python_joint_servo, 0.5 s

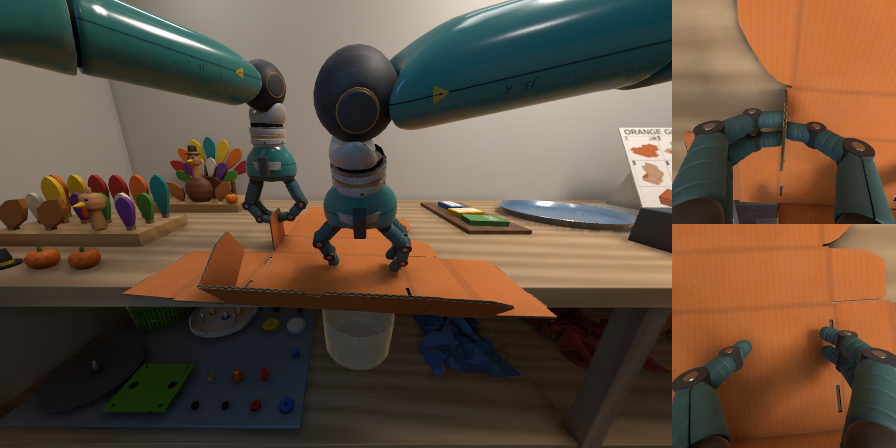R joints 93 36 -83 99 -121 83 2, 527 -41 921, 47 -10 -87, -11 -99 6, 77, tips 0 -45 144, 12 47 147, -12 50 146. L joints 95 32 -75 51 -92 83 -56, 631 116 949, 12 0 -99, -7 -100 -1, 0, tips 0 8 127, 12 -7 129, -12 -7 129. Torso joints 479. Base. Head 0 17. Camera 200 0 1079, 96 0 -29, 0 -100 0
right.servo_j([1.623, 0.627, -1.449, 1.728, -2.118, 1.442, 0.042])
right.gripper.move(0.077)
right.move_thumb(0.000, -0.045, 0.144)
right.move_index(0.012, 0.047, 0.147)
right.move_middle(-0.012, 0.050, 0.146)
left.servo_j([1.659, 0.554, -1.315, 0.887, -1.610, 1.443, -0.970])
left.gripper.move(0.000)
left.move_thumb(0.000, 0.008, 0.127)
left.move_index(0.012, -0.007, 0.129)
left.move_middle(-0.012, -0.007, 0.129)
torso.move(0.479)
base.move(0.000, 0.000, 0.000)
head.move(-0.002, 0.300)

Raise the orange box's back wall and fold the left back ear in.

right.servo_j([1.612, 0.616, -1.467, 1.713, -2.123, 1.434, 0.031])
right.move_thumb(0.000, -0.048, 0.146)
right.move_middle(-0.012, 0.046, 0.147)
left.servo_j([1.619, 0.803, -1.342, 1.466, -1.804, 1.292, -0.603])
left.move_thumb(0.000, 0.001, 0.123)
left.move_index(0.012, 0.000, 0.125)
left.move_middle(-0.012, -0.001, 0.126)
torso.move(0.478)
head.move(0.001, 0.301)
